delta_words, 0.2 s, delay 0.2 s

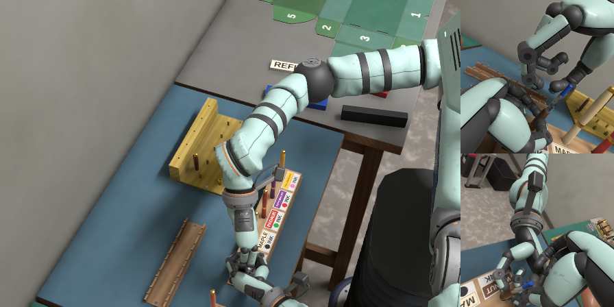R 30 1042 579, 0 100 0, 6 0 -100, 4, tips 13 28 90, 15 52 92, 6 36 62. L 28 1084 607, 0 23 97, 100 -2 0, 1, tips 15 -29 90, 16 -47 92, 6 -38 54. Base. Camera 1999, 0 78 62, 100 0 0

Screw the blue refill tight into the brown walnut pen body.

R left 7 down 1 away 7 tipaway 0 open 1t503499500i500499500m500500499 L right 1 away 1 close 1t501498499i501504498m500500500 B500500500
